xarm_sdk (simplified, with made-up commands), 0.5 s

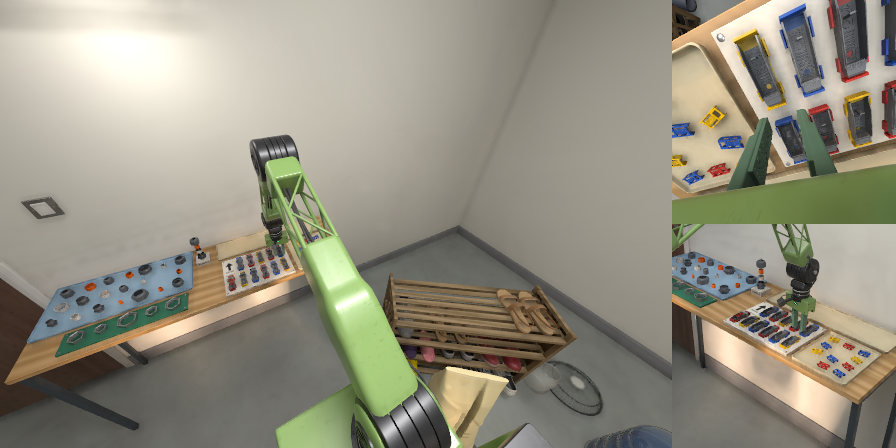R 937 34 50, 0 0 -100, 12 99 0, 33. Base. Camera 17 155 930, 71 -36 -61, -45 -89 0
arm.set_servo_cartesian([937.2, 33.7, 50.0, -180.0, -0.1, 173.3])
arm.set_gripper_position(271)
base.move(0.0, 0.0, 0.0)

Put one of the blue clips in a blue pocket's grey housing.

arm.set_servo_cartesian([951.9, -23.5, 50.1, -180.0, 0.2, 122.2])
